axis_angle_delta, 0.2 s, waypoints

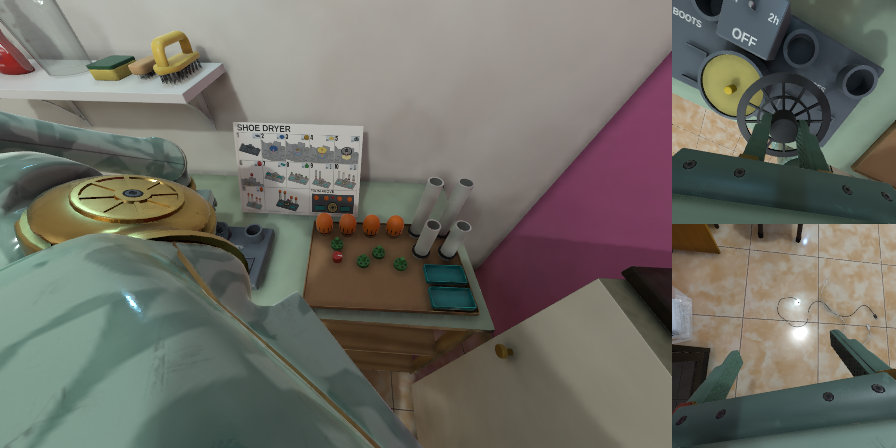R -203 -389 499, -41 -35 -84, -84 49 21, 110. L 90 557 939, -7 3 -100, 86 -51 -8, 31. Base. Head 50 49. Camera 110 60 1390, 43 50 -75, 76 -65 0

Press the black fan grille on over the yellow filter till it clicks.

right position: 0.0 0.0 0.0
left position: -3.8 3.0 -1.1; rotation: 0.16 0.18 0.97 4.1; gripper: 2.1
base: 0.0 0.0 0.0
